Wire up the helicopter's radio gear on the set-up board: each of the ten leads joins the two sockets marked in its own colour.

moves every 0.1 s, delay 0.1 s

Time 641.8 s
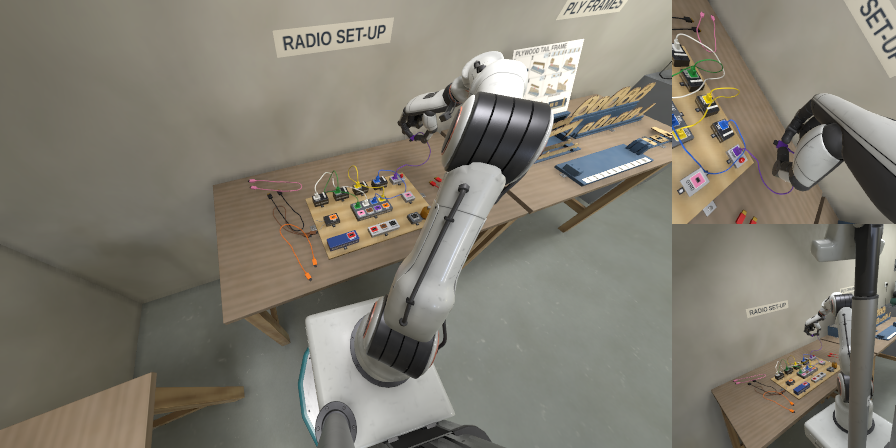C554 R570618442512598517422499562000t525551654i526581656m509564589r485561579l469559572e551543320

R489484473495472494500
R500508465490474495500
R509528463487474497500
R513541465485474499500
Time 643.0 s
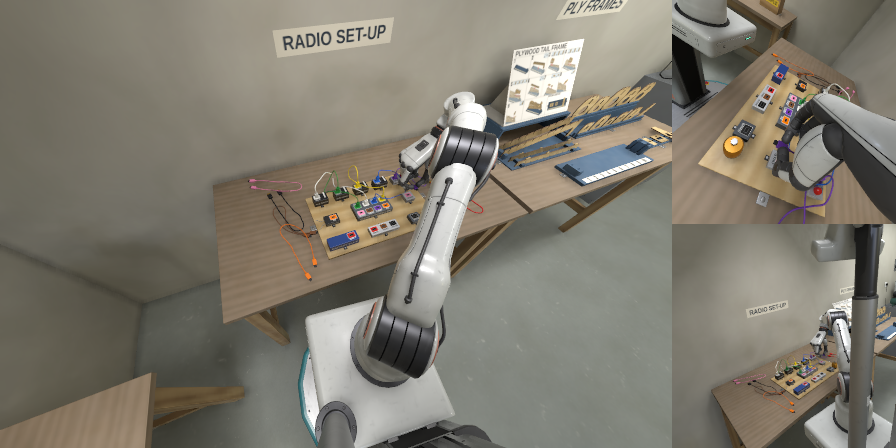C554 R576661409509598484406502465000t525551654i526581656m509564589r485561579l469559572e561571344

R502524494496500501500
R501511496
R499503498500500500500
Rt500507497i501492496
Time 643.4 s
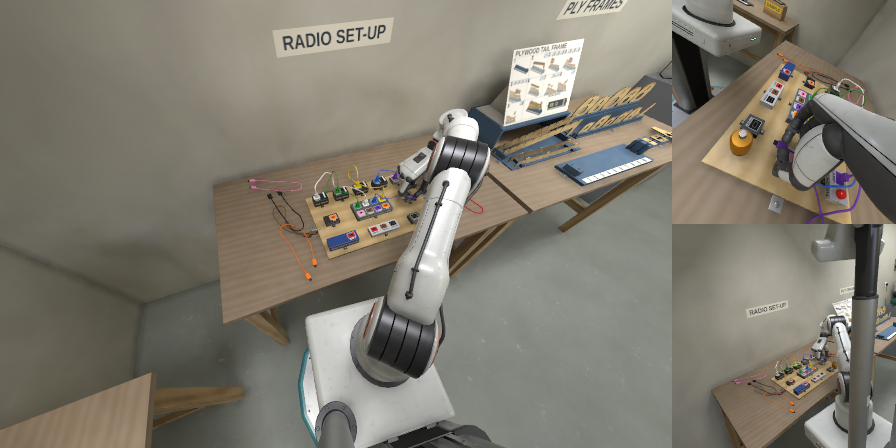C554 R576668408508598480406500465000t525551654i526581656m509564589r485561579l469559572e562575346

hold
R500499499
R503504497t500506498
R505510496i501493496
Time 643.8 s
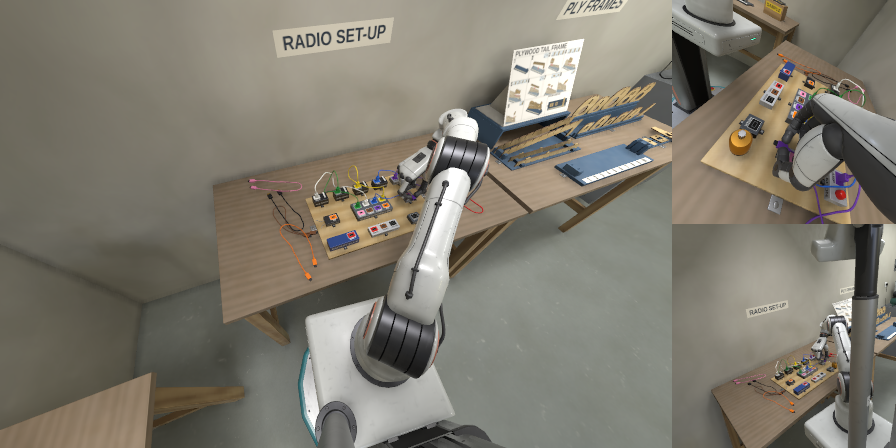C554 R577668408508598480406500465000t524551654i526581656m509564589r485561579l469559572e562576346

R503511497i501493497
R501508499i501494497
R499506500t501506498
R498506501t500505498
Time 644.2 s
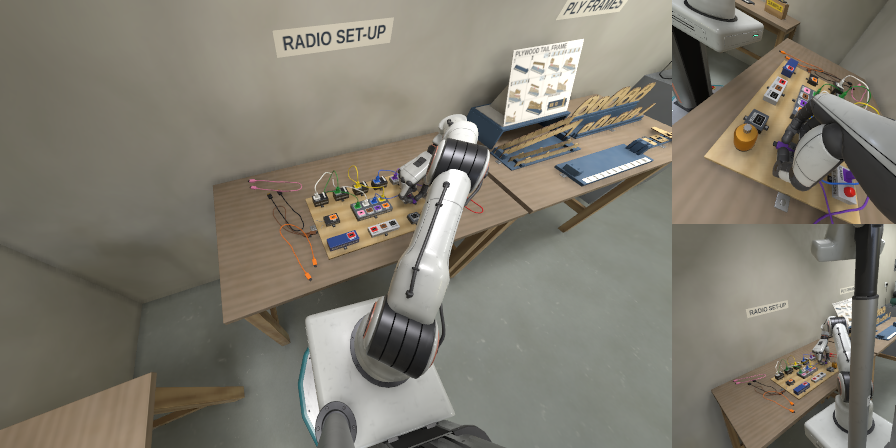C554 R578673407507598480406500465000t524551655i526581656m509564589r485561579l469559572e563578347

R498504502
R498503503
R498504502
R499505501
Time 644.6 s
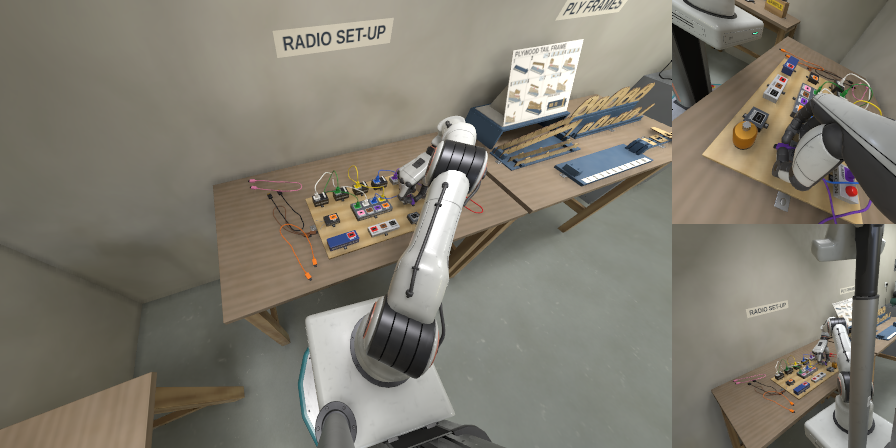C554 R577674408508598480406500465000t525551654i526580655m509564589r485561579l469559572e563578348

R499505501
R499506500
hold
hold
R499503500t500504499i501496500
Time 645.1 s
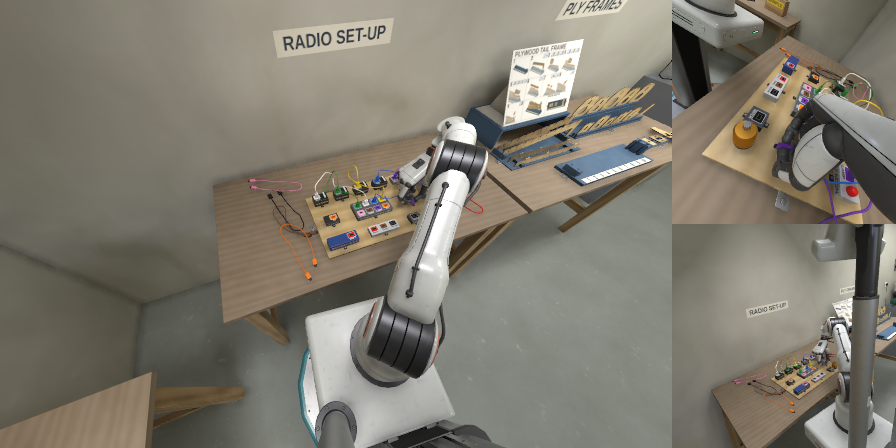C554 R577674408508598480406500465000t525551654i526580654m509564589r485561579l469559572e563578348

R499502500t500501500i500499500
Rt500499500i500501500
R499503501
hold
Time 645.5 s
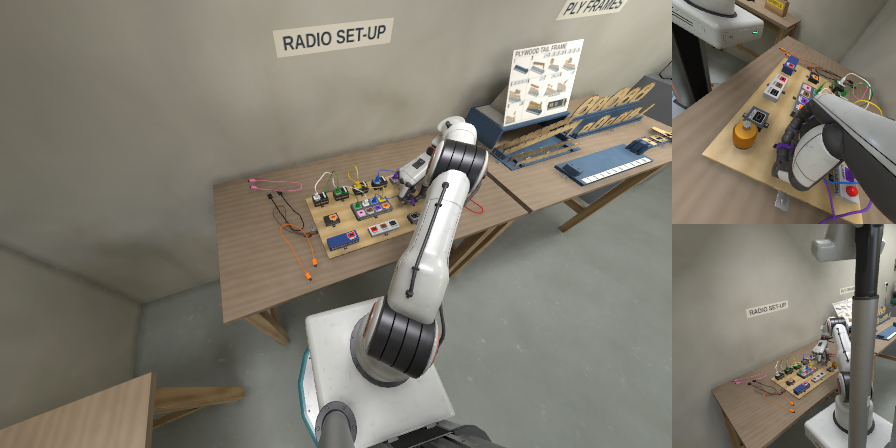C554 R577674408508598480406500465001t526550654i526581654m509564589r485561579l469559572e563578348

R499503501t499500500i500499500
hold
Rt498500500
R499501500i500498500
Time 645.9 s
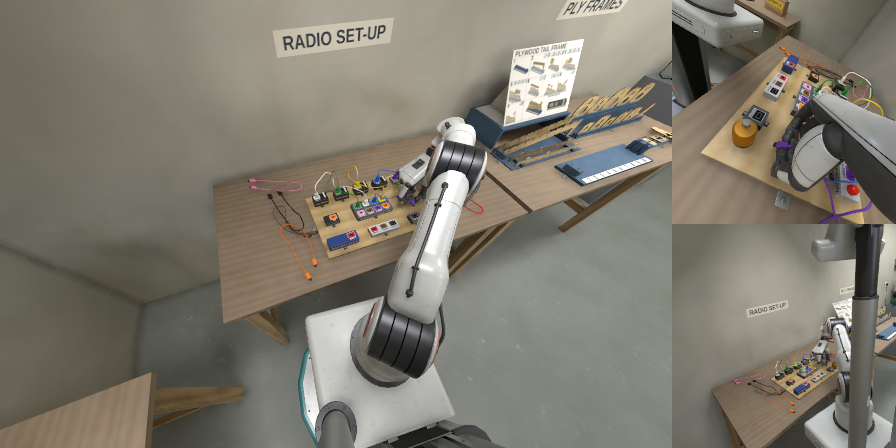C554 R577675408508598480406500465002t527550654i526582654m509564589r485561579l469559572e563579348

hold
Rt498503500i500499501m500497516r501496514l501496512
Rt499512496i501492497m500497513r501496511l501497510
Rt500520491i503484492m500499505r500499504l501499504
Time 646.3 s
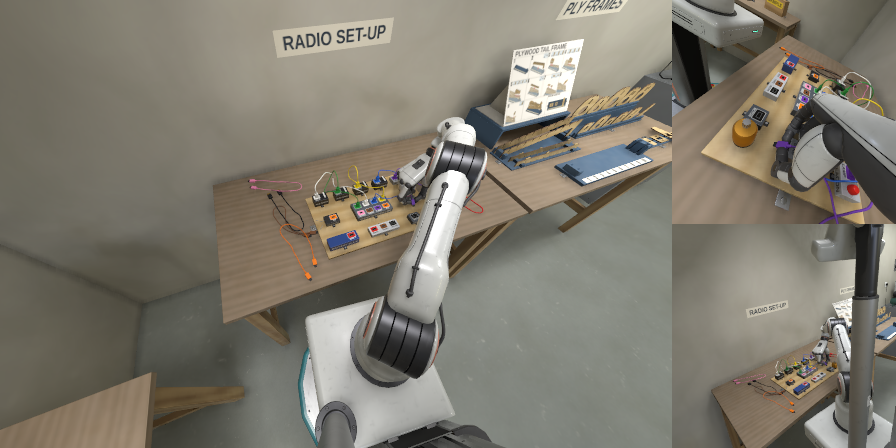C554 R578675408508598480406500465001t527550654i526582655m509563593r486559582l469558575e563579348

Rt501523489i504480489m500500495r500500496l501501496
R498500500r500500496
R498498499m500500496r500501496l501501497
R499494498m500500496r500501496l501501497
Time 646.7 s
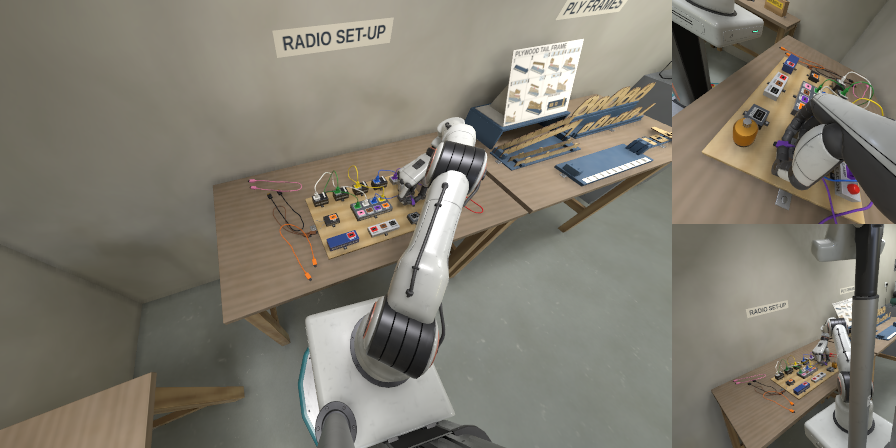C554 R578675408508598480406500465000t527553654i526581655m509561596r486557586l470557578e563579348

R500487496m500500496r499501496l500501497
R500480496m500501496r499501497l500501497
R498474499
R496468504501500500500m500502498r500502498l500501498
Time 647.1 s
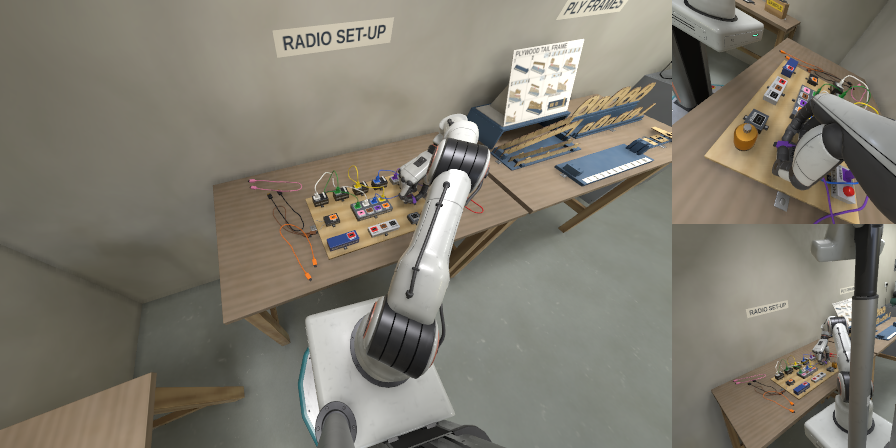C554 R578670407508598480406500465000t525553654i526581655m510562591r486559581l469558574e563576346

R493456510504500502500
R490446512508500504500
R486443511511499505500
R481444510514499505500
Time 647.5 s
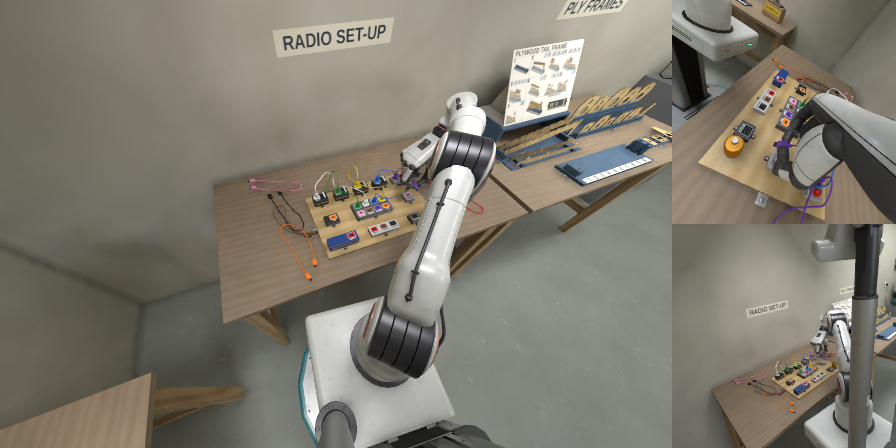C554 R574649412504599489407500464000t525553654i526581655m509563589r486560580l469559572e560567341

R474448509515499506500
R468454507516499507500
R464461506516499507500
R463469502515499507500
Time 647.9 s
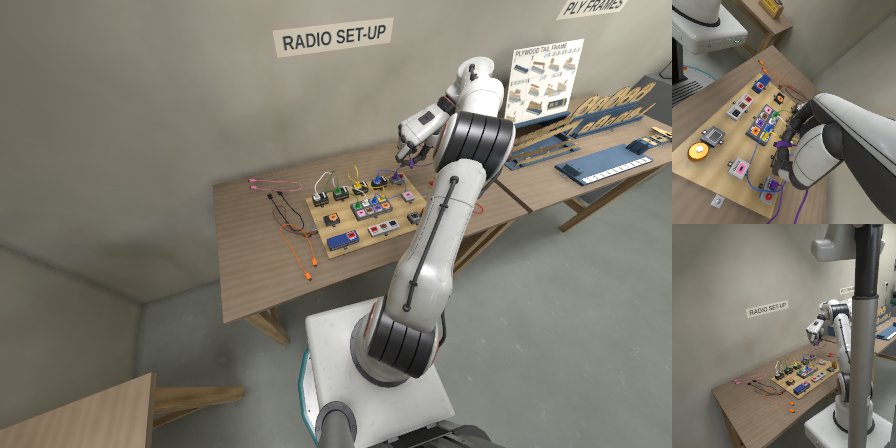C554 R562627418495599513407501463000t525553654i526581655m509563589r486560580l469559572e554552330

R464481497513499506500
R468492491512499505500
R476503486510499505500
R483512482508499504500
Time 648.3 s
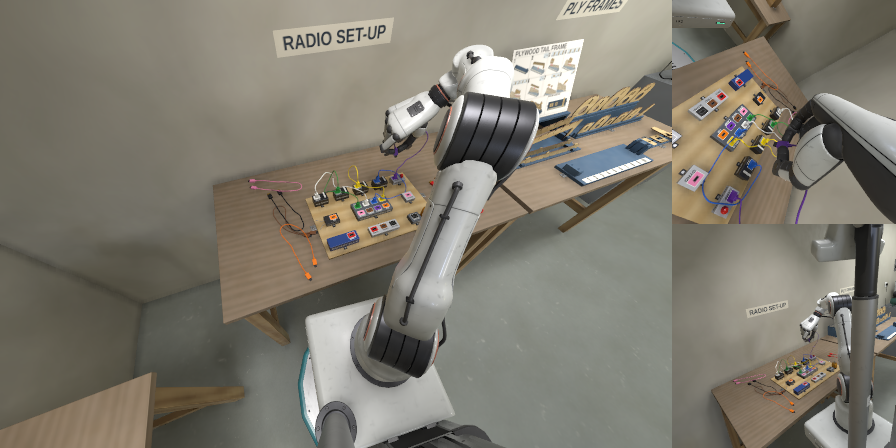C554 R548620418488595530408501462000t525553654i526581655m509563589r486560580l469559572e548543320

R489519481508499504500
R492523480508499504500
R493527478508499504500
R493532478509499504500
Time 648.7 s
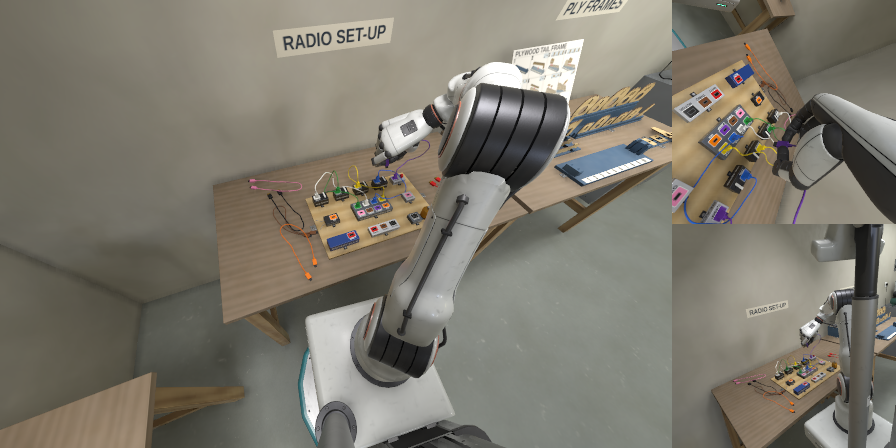C554 R541629410482588543408501461000t525553654i526581655m509563589r486560580l469559572e545536308

R495538480510499504500
R497545481509499504500
R499548485507499503500
R501548488505499502500
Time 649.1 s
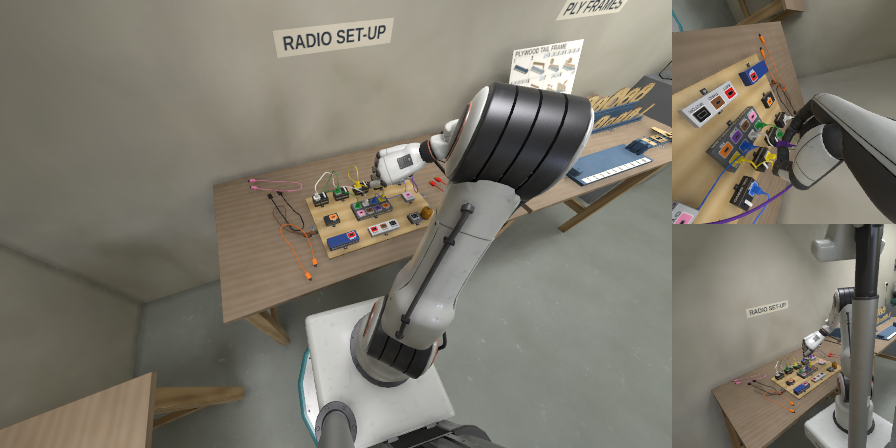C554 R539647403476580555408501460000t525553654i526581655m509563589r486560580l469559572e547536308

R501538492503500501500
R501527494
R500512497
hold
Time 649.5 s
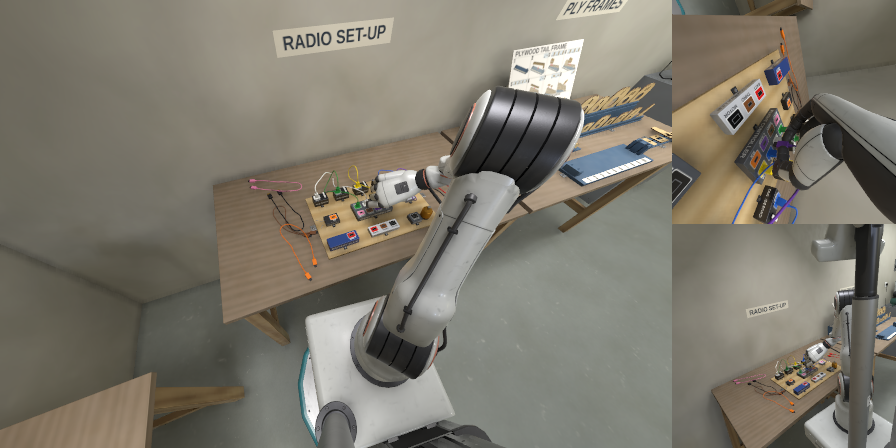C554 R540662400475577559408501460000t525553654i526581655m509563589r486560580l469559572e550539312

hold
R502503500500505507500
R503507500500509513500
R503508499500507510500
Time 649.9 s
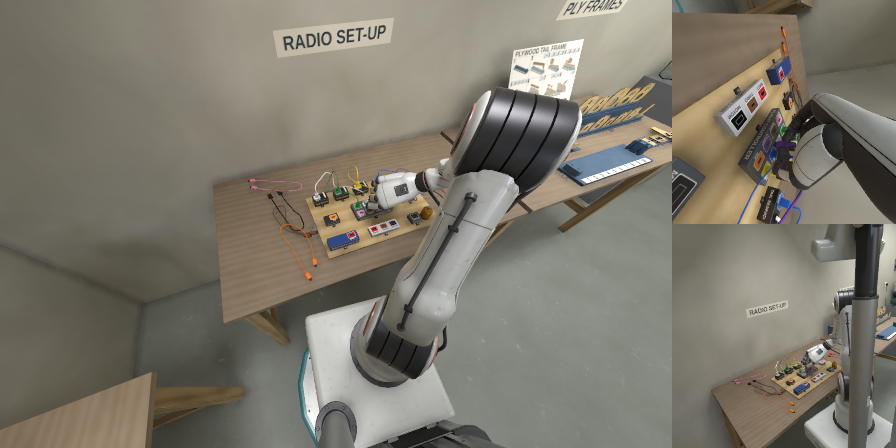C554 R540663400473576559407494465000t525553654i526581655m509563589r486560580l469559572e554541314

R501505499
R500504499
R500503499
R500502499
